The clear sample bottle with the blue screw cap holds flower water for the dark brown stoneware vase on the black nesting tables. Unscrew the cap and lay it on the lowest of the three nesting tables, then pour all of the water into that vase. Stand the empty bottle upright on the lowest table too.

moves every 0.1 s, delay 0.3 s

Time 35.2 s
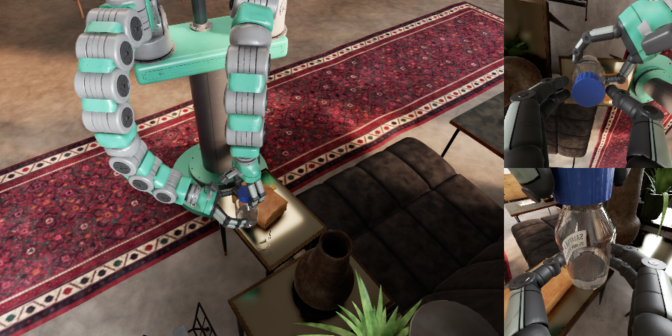C549 R498720399593531483482500402061t500460645i512538647m488538647e417637412 L500697398500600500441500580053t500535645i512465646m488465646e506584445

L500500500500479500500t500485495i500508498m500510497
L500500500500465500500t500475490i500516495m500518494e499503503
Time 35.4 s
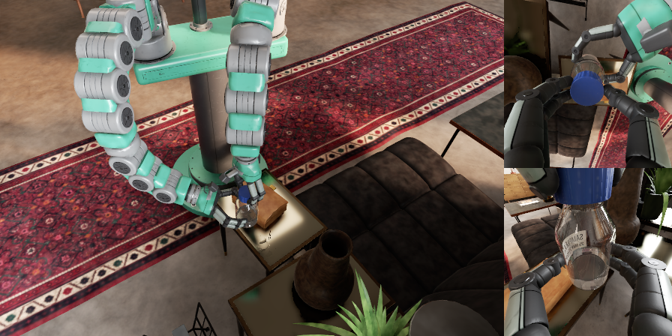C549 R498720399593531483482500402061t500459645i512538647m488538647e417637412 L500696399500600500440500580040t500529646i512472647m488472647e506584445

L500500499500454500500t500474489i500519494m500521493
L500500500500449500500t500472489i500522493m500524492
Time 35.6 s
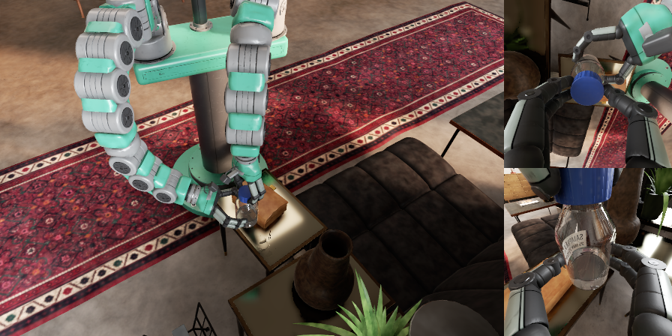C549 R498720399593531483482500402061t500460645i512538647m488538647e417637412 L500696399500600500433500574040t500529646i512472647m488471647e506584445

L500499500500448500500
L500499500500447500500
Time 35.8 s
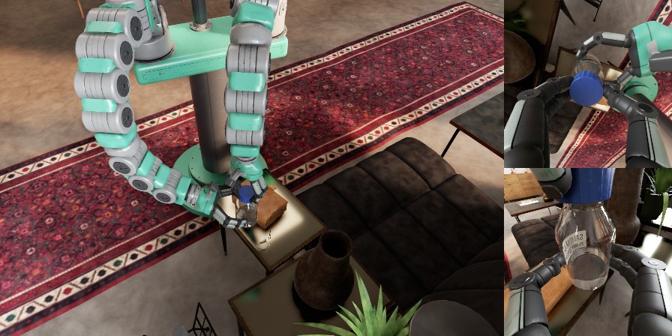C549 R498720399593531483482500402061t500460645i512538647m488538647e417637412 L500696399500600500415500553038t500527645i512472647m488472647e506584446

L500499500500447500500
L500500500500447500500e496506505
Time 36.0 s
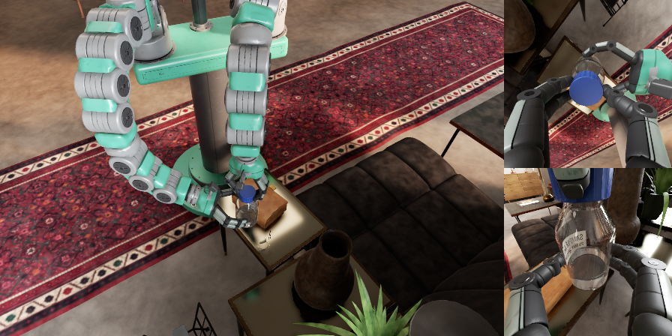C549 R498720399593531483482500402061t500459645i512538647m488538647e418637412 L500696399500600500402500518037t500526645i512472646m488472647e506585446

L500500500500447500500e494507506
L501499501500447500500e494507506
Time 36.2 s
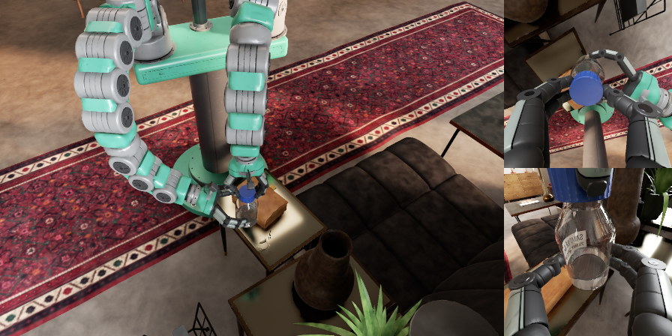C549 R498720399593531483482500402061t500459645i512538647m488538647e417637412 L500696399500600500402500480037t500527645i512472646m488472647e505585447

L500499501500450500500
L500498500500461500500
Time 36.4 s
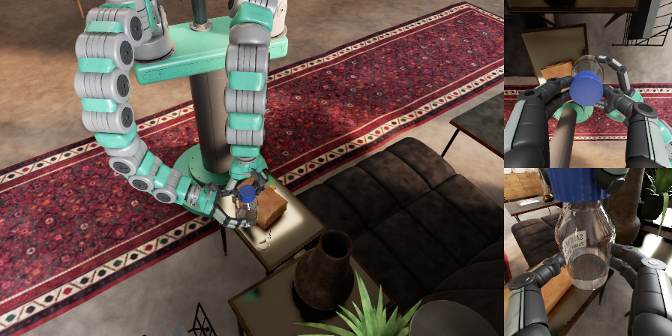C549 R498720399593531483482499402061t500459645i512538647m488538647e417637412 L500696399500600500417500445037t500527645i512472646m488472646e505586448

L500497500500474500500
L500498501500487500500
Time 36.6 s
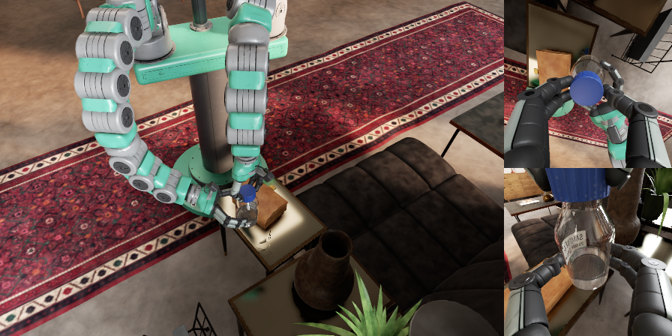C549 R498720399593531483482499402061t500459645i512537647m488538647e418637412 L500696399500600500443500418037t500527645i512473646m488472646e504588449

hold
hold
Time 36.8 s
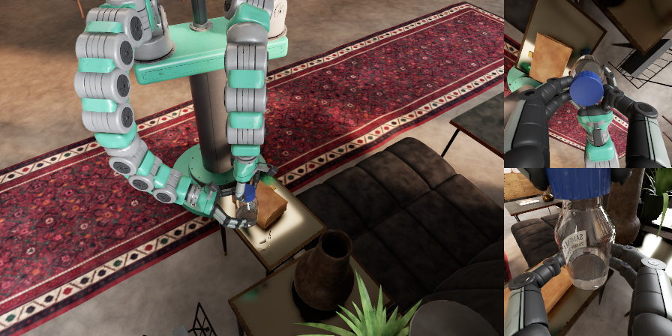C549 R498720399593531483482499402061t500459645i512537647m488538647e417637412 L500696399500600500466499406037t500527645i512472646m488472646e503589450

hold
L501492500
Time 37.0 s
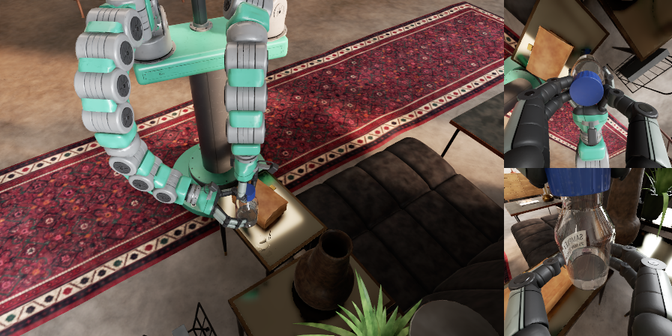C549 R498720399593531483482499402061t500459645i512537647m488538647e417637412 L500695399500600499473499404037t500527645i512472646m488472646e502589451

L502484500
L507477502
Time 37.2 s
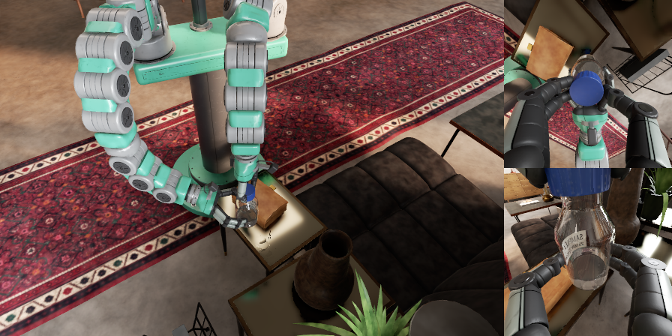C549 R498720399593531483482499402061t500459645i512537647m488538647e417637412 L500695399500600499473499404037t500527645i512472646m488472646e502589451

L516476505501501500500
L531485508501502500500
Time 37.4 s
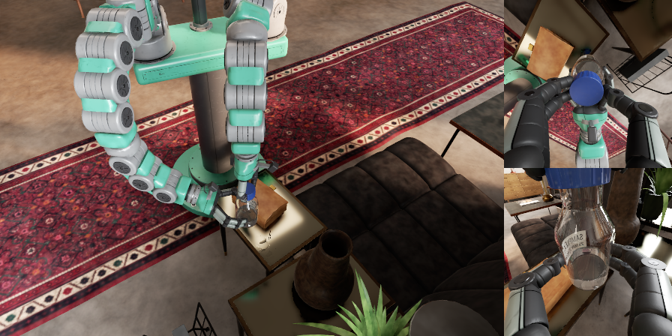C549 R498720399593531482482499402061t500459645i512537647m488538646e417637412 L500693399500600499472499404037t500527645i512472646m488472646e502588451

L543496511500504500500
L549507513500505500500
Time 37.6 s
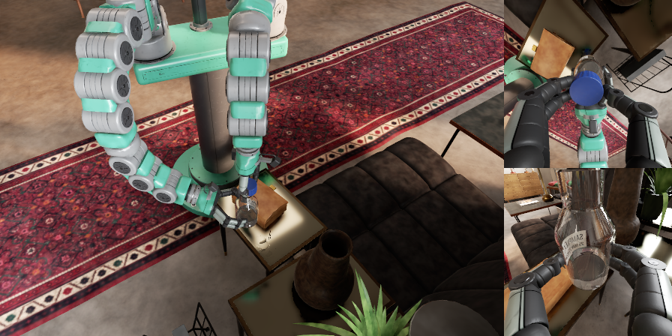C549 R498720399593531483482500402061t500459645i512537647m488538647e417637412 L502688399500600499472499404037t500527645i512472646m488472646e504585452

L548516512500505499500
L542529511501505499500e533514499
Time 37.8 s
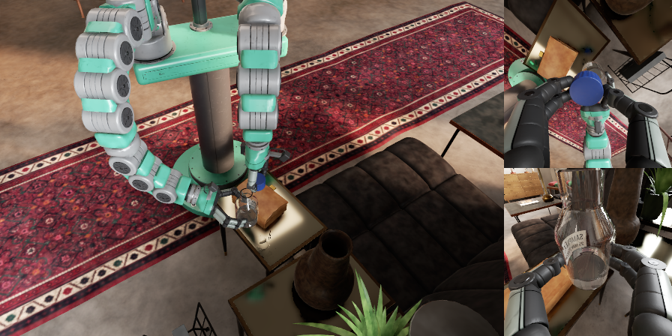C549 R498720399593531483482500402061t500459645i512537647m488538647e417637412 L510686401500600500470500404037t500527645i512472646m488472646e509581454

L532539509500505500500e526520493
L523548507500505500500e517528490
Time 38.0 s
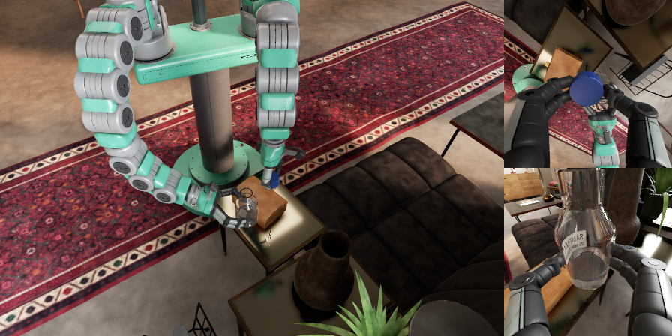C549 R498720399593531483482500402061t500459645i512537647m488538647e417637412 L517687403499600500467499405037t500527645i512472646m488472646e518581456

L516550504500505500500
L511553502500505500500
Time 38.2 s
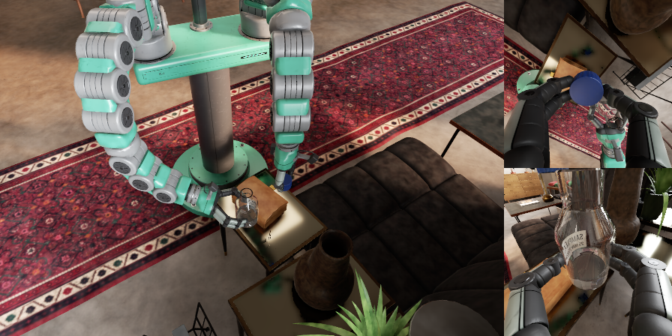C549 R498720399593531483482500402061t500459645i512537647m488538647e417637412 L528695406500600500463500407037t500527645i512472646m488472646e525584456

L507555502499504500500
L505555501499504500500
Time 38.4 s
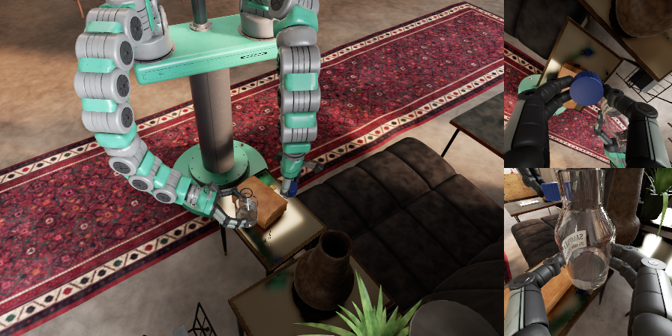C549 R498720399593531482482500402061t500459645i512537647m488538647e417637412 L532705407500600500460500408037t500527645i512472646m488472646e529590453

L504554500499504500500
L504555501499504500500
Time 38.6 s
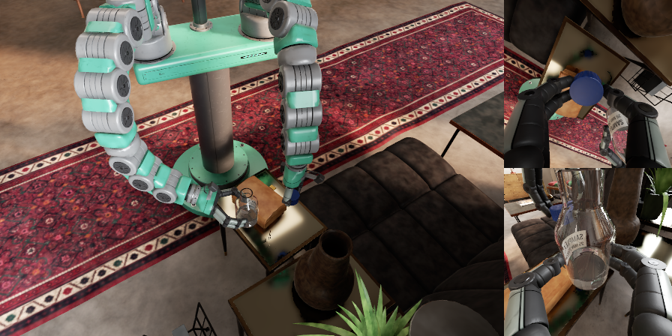C549 R498720399593531483482500402061t500459645i512537647m488538647e417637412 L535716408500600501457501410037t500527645i512472646m488472646e529598450

L503554500499503499500
L502553499499503499500
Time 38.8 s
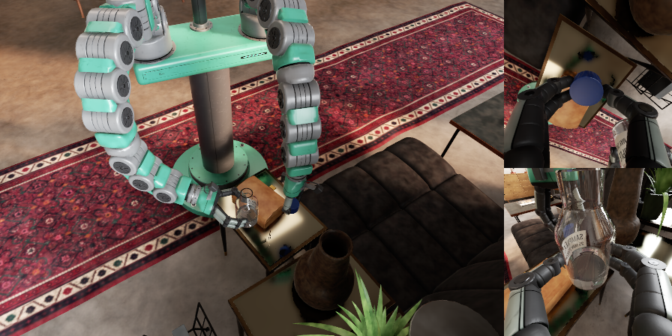C549 R498720399593531483482500402061t500459645i512537647m488538647e418637412 L536728408500600501454501411037t500527645i512472646m488472646e528607448

L500551500499503500500
L499540500
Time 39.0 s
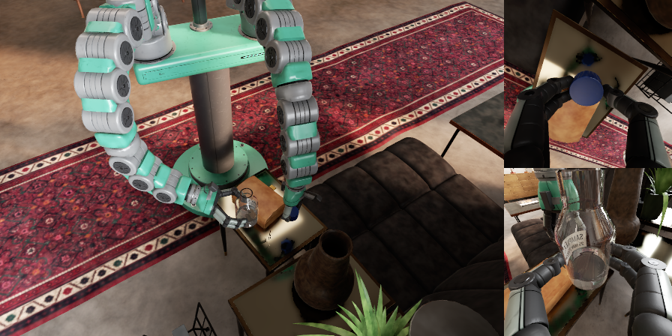C549 R498720399593531482482500402061t500459645i512537647m488538647e417637412 L536740408500600501452501413037t500527645i512472646m488472646e527616445

L499527500
L498515499
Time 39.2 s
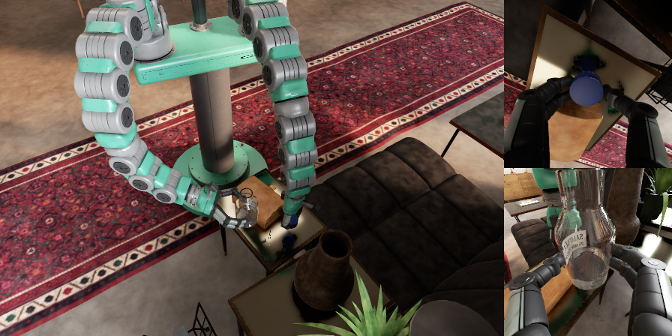C549 R498720399593531482482500402061t500459645i512537647m488538647e417637412 L537751408500600501450501414037t500527645i512472646m488472646e525626442

L500509500
hold
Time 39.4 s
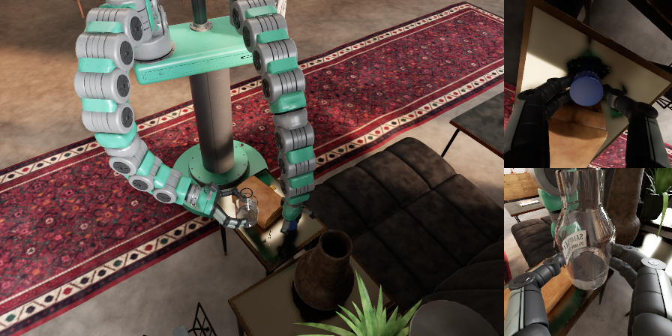C549 R498720399593531483482500402061t500459645i512537647m488538647e417637412 L537757409500600501449501414037t500527645i512472646m488472646e525635440

hold
hold
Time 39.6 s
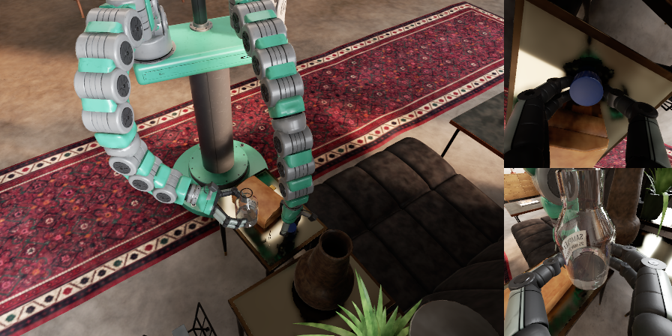C549 R498720399593531483482500402061t500459645i512537647m488538647e417637412 L537761408500600501449501414037t500527645i512472646m488472646e524638440

Lt500478493i500518495m500519495
Lt500491498i500507499m500507499
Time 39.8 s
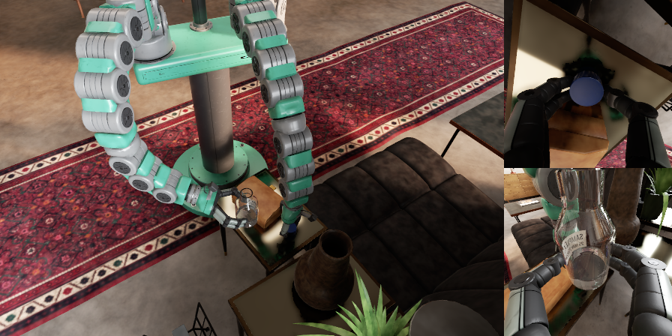C549 R498720399593531483482500402061t500459645i512537647m488538647e417637412 L537762408500600500449500414037t500527645i512473646m488472646e524638440

Lt500501500i500499500m500499500
L500500499m500499500
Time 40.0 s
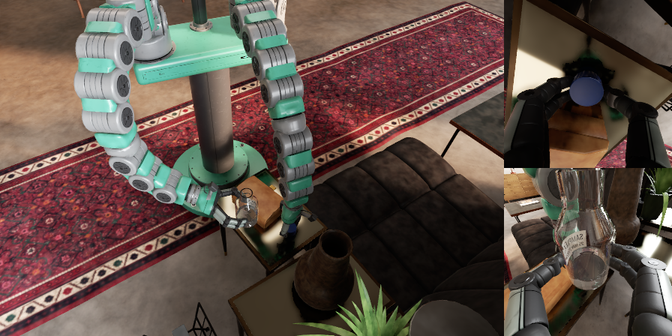C549 R498720399593531483482500402061t500459645i512537647m488538647e417637412 L537762408500600500449500414037t500527645i512473646m488472646e524638440

Lt500501500i500498500m500499500
L500499500t500501500i500498500m500498500
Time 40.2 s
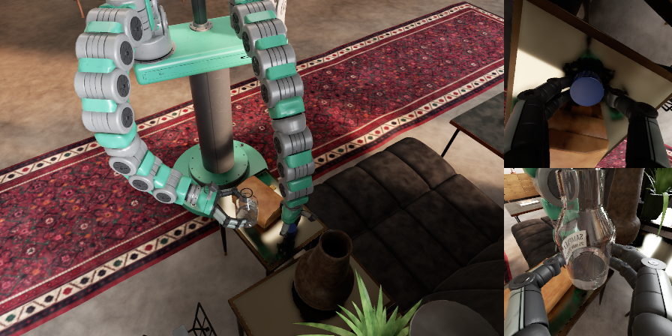C549 R498720399593531483482500402061t500459645i512537647m488538647e417637412 L537762408500600500449500414039t500528645i512472646m488472647e524638440

L500493500499500501500t500505500i500495500m500495500
R501499499 L500484500498500501500t500512500i500490500m500489500
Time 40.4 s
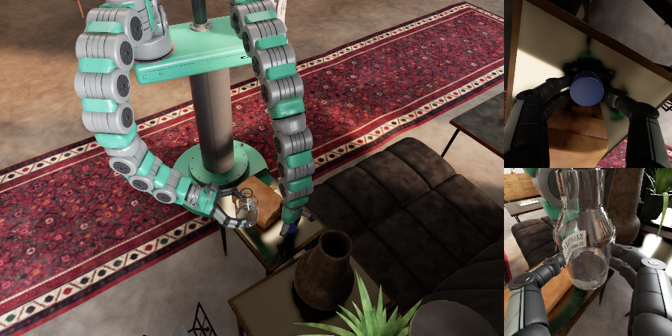C549 R498720399593531483482500402061t500459645i512537647m488538647e417637412 L537762408500600500449500414041t500529645i512471646m488470647e524638440

R507496498502500499500 L502469502497500502500m500491500
R515492497505501498500 L505457504495500503500t500507500
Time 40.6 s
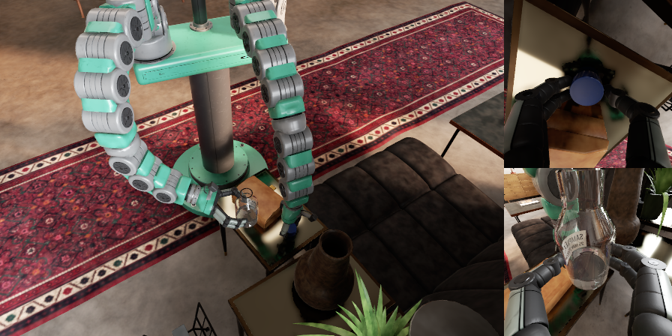C549 R498720399593531483482500402061t500459645i512537647m488538647e417637412 L537761408500600500449500414043t500530645i512469646m488469647e524638440

R529485495510501498500 L516450505493500504500t500502500m500498500
R540479493514501497500 L525452511492500505500
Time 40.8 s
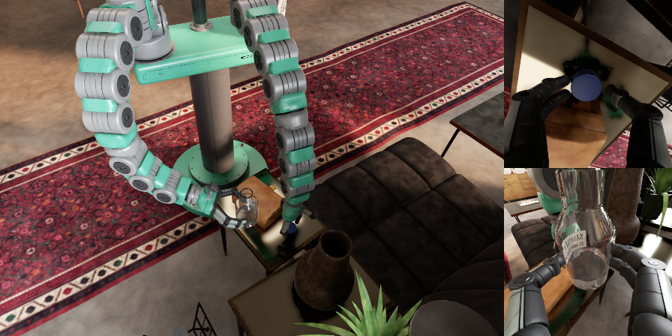C549 R498720398593531483482500402061t500459645i512537647m488538647e418637412 L537758408499600499449498414052t500534645i512466646m488465647e526635441

R548476491515502497500 L533456515491500505500
R550476491516502496500 L536459517490500506500
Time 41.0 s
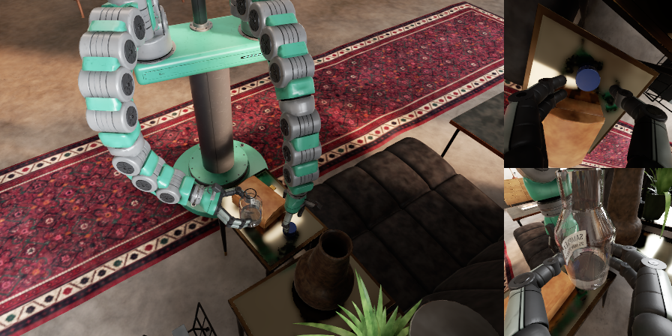C549 R503718398594530484481505402061t500459645i512537647m488538647e420636412 L538747409497600494449493414063t500541645i512461646m488460647e530626444

R550475492517502496500 L538461516490500506500e565472548
R550476492517502496500 L539463518491500506500
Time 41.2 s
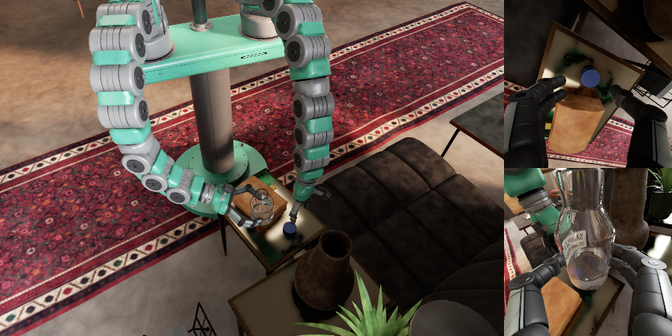C549 R512713396594530487481516403061t500459645i512537647m488538647e428632411 L544737411493599487450485415064t500541645i512460646m488460647e540616450

R549476490517503496500 L541465519491500506500
R548476489517502496500 L540466519490501506500
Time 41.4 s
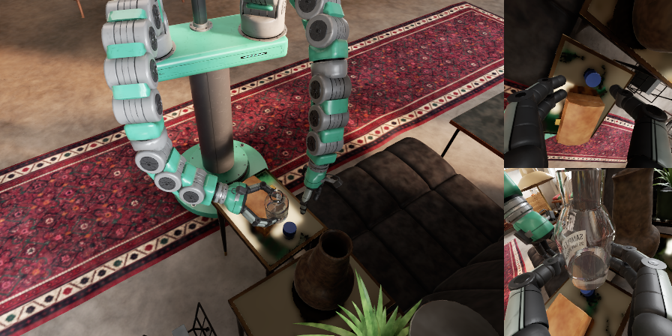C549 R523708394595529489481528406061t500459645i512537647m488538647e438628411 L552728414489597479450477416064t500541645i512460646m488460647e553609460

R547477489518502496500 L540466518490501507500
R546479488519503496500 L542466519490500507500
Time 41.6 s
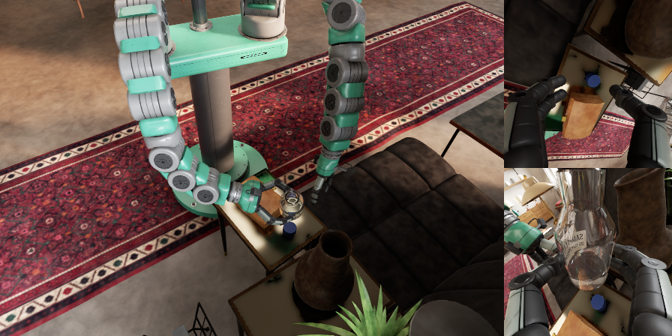C549 R533703392596527491480540410061t500459645i512537647m488538647e447625412 L560721418486595473451469418064t500541645i512460646m488460647e566604470

R540483486519503496500 L542466519490500506500
R532488486518502496500 L541466518490500506500
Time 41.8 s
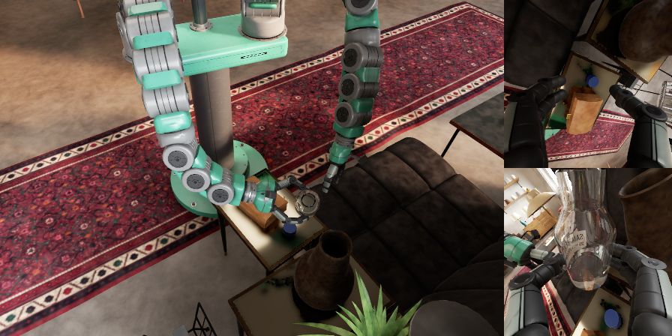C549 R543698390597525494481552417061t500459645i512537647m488538647e455623412 L568714421481592466452461421064t500541645i512460646m488460647e578600481

R522492488513502497500 L537469517491500506500
R513496492509502498500 L533473514491500506500
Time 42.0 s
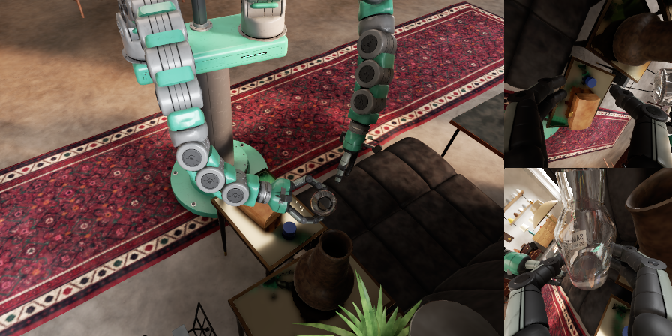C549 R553693387597523496481563425061t500459645i512537647m488538647e462622413 L577706425477588459454453424064t500541645i512460646m488460647e587597492

R505497494 L523480510493501504500
L514487506496501502500
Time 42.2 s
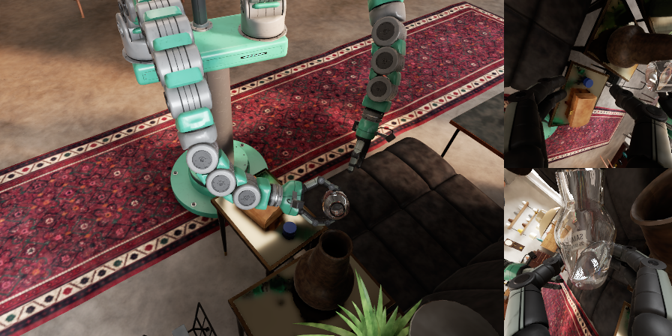C549 R558691385598522497482571432061t500459645i512538647m488538647e467623412 L583701428475585455456448427064t500541645i512460646m488460647e595594501

L508494502498500501500
hold
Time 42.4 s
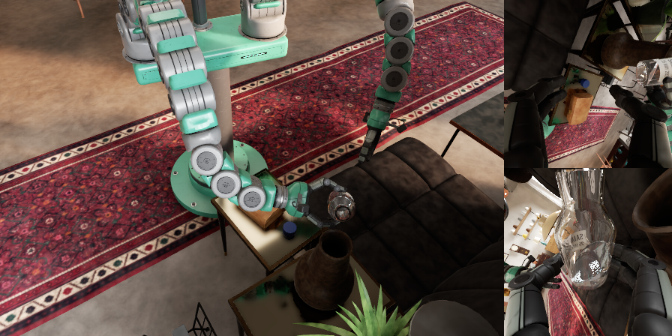C549 R562690383598520498483576438061t500459645i512538647m488538647e469625412 L592694431471580448459440431064t500541645i512460646m488460647e600593509

hold
hold
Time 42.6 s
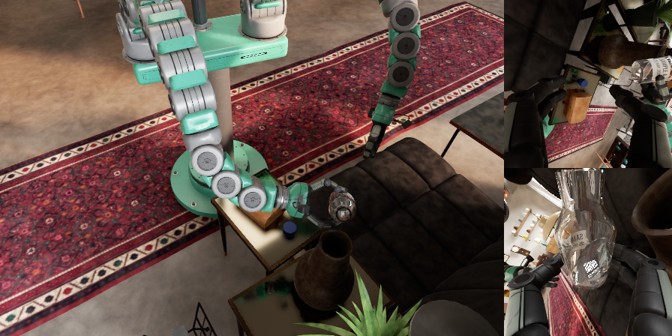C549 R562690383598520497483576438061t500459645i512538647m488538647e470625412 L594691432470579446459438433064t500541645i512460646m488460647e602592512

R500499500504500499500
R500497499509500498500
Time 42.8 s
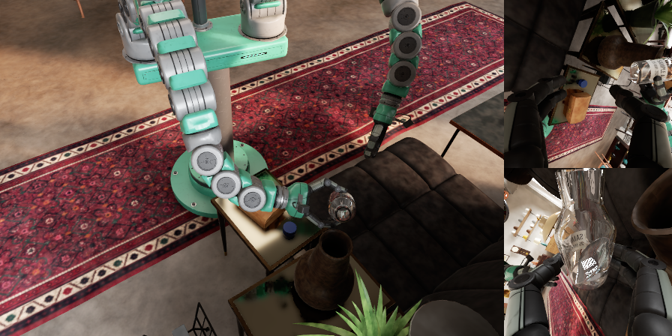C549 R562690383598520497483576438061t500459645i512538647m488538647e470625412 L594691432470578446459438433064t500541645i512460646m488460647e603592513

R499496499513500496500
R499495499517500495500
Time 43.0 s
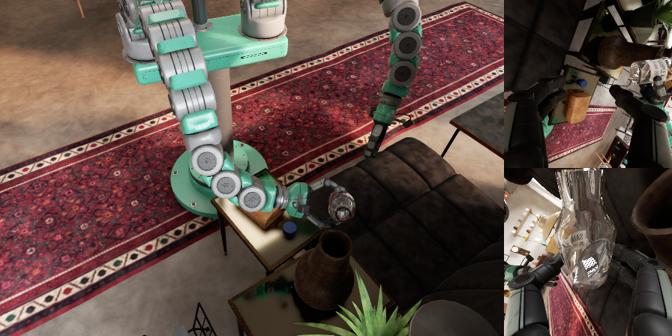C549 R562690383598520497483577438061t500459645i512538647m488538647e470625412 L594691432470578446459438433064t500541645i512460646m488460647e602592512

R500495501518500495500
R501495502518500495500
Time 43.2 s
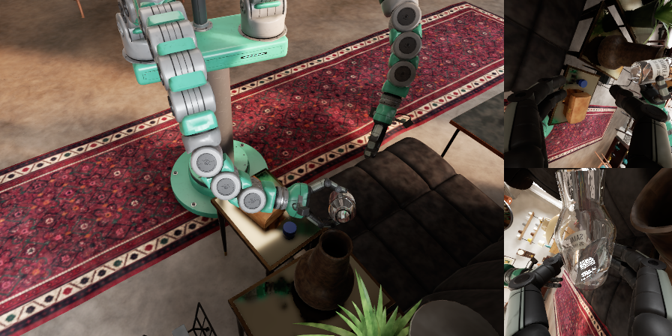C549 R562690382598518499484582444061t500459645i512538647m488538647e469626412 L594691432470579446459438433064t500541645i512460646m488460647e602592512

R501497501515500496500
R500497501513500496500
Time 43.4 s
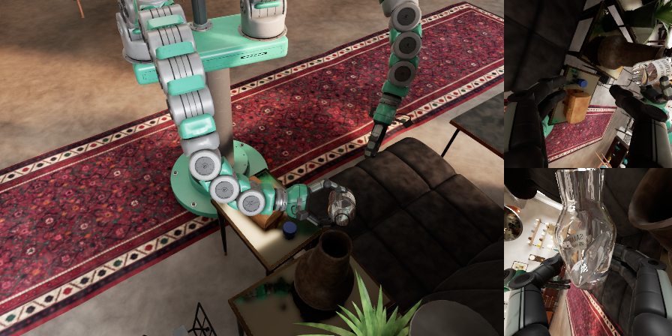C549 R562688382599514501488589456061t500459645i512538647m488538647e468627411 L594691432470579446459438433064t500541645i512460646m488460647e602592512

R500496500510500497500
R500495500508500497500
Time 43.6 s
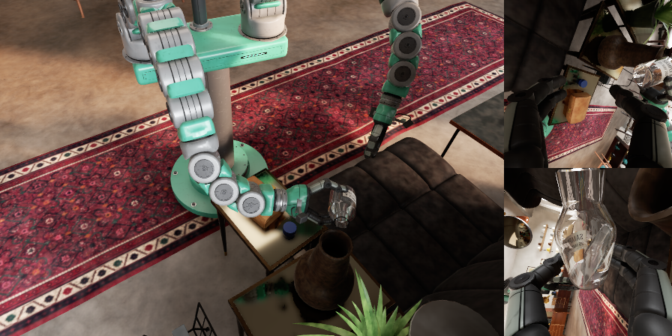C549 R562688383599512502490593464061t500459645i512538647m488538647e468629410 L594691432470579446459438433064t500541645i512460646m488460647e602592512

R500496500507500497500i500474494m500474494
R500497500508500498500
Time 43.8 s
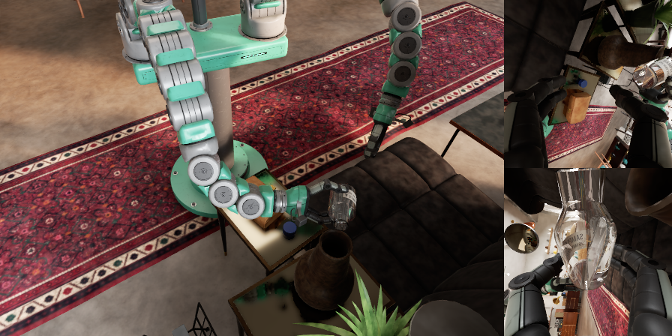C549 R562687383600508503493597476061t500459645i512538647m488538647e468631410 L594691432470579446459438433064t500541645i512460646m488460647e602592512

R500497499508500498500
R500496499507500498500
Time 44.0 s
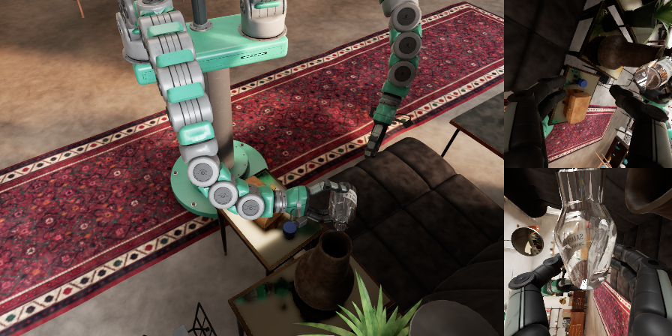C549 R562686383600506504495598481061t500459645i512538647m488538647e467632410 L594691432470579446459438433064t500541645i512460646m488460647e602592512

R499497499507500498500
R499497499508500498500
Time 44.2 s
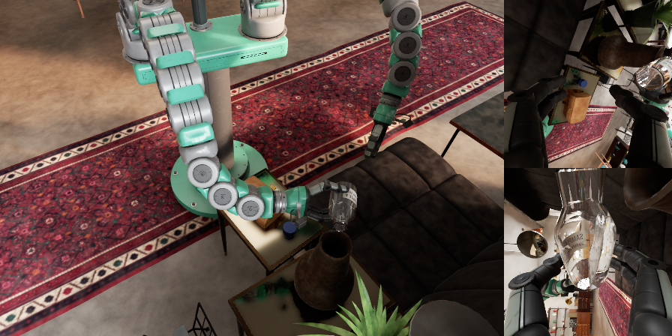C549 R562685383600504504496599487061t500459645i512537647m488538646e467633410 L594691432470579446459438433064t500541645i512460646m488460647e602592512

R500496499508500498500
R500496499507500498500
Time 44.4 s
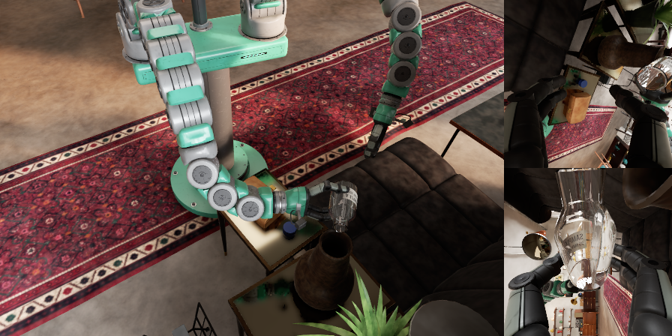C549 R562685383600503504498600492061t500459645i512537647m488538646e467633410 L594691432470579446459438433064t500541645i512460646m488460647e602592512

R500495499507500498500
R499495499508500498500
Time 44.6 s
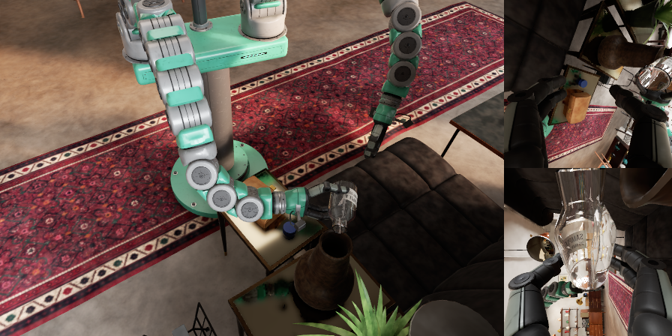C549 R562684382600501504499600498061t500459645i512537647m488538646e467634409 L594691432470579446459438433064t500541645i512460646m488460647e602592512

R499495499508500498500
R499496498507500497500
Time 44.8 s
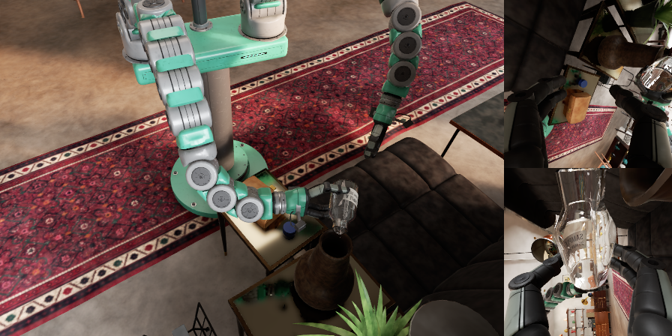C549 R562683382600499504501600503061t500459645i512537647m488538646e467634409 L594691432470579446459438433064t500541645i512460646m488460647e602592512

R500496497507500497500
R500496497508500498500
